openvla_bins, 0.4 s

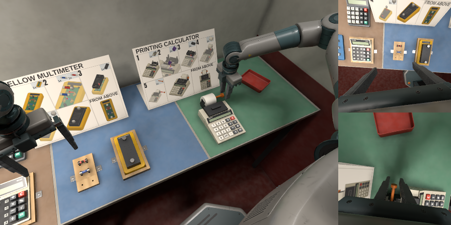R 284 -96 1009, 12 55 83, 41 73 -54, 34. L -342 130 570, -1 60 80, 80 -48 37, 128. Base. Camera 792, 1 -60 -80

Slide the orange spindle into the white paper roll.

131 126 128 123 118 135 69 128 128 128 128 128 128 255 128 128 128
